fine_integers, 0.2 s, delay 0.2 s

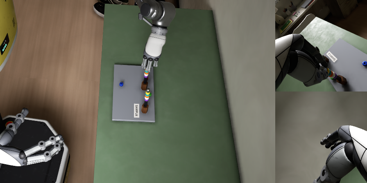R 362 -418 558, 54 84 7, 84 -54 -4, 104, tips 9 -10 133, 25 112 135, 7 113 135, -11 113 131. L 618 161 164, 1 0 -100, 13 99 0, 4, tips 17 -41 133, 26 -61 135, 7 -61 134, -11 -46 61. Base. Camera 585 -930 1444, 0 60 -80, 99 11 9
36189,-41835,55778,-15578,-8047,-16413,10370,876,-995,13308,2490,11224,13492,653,11268,13535,-1139,11307,13135,61775,16114,16383,1981,31267,47,402,1701,-4081,13340,2556,-6132,13507,670,-6075,13392,-1079,-4578,6066,0,0,0

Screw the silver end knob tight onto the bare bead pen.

36210,-41831,55775,-15564,-8069,-16416,10370,876,-993,13308,2491,11222,13493,654,11266,13535,-1140,11305,13136,61855,15890,16499,14367,27933,-22,0,1693,-5233,12940,2420,-5405,13257,652,-5652,13196,-1078,-4619,6032,9,-14,-1
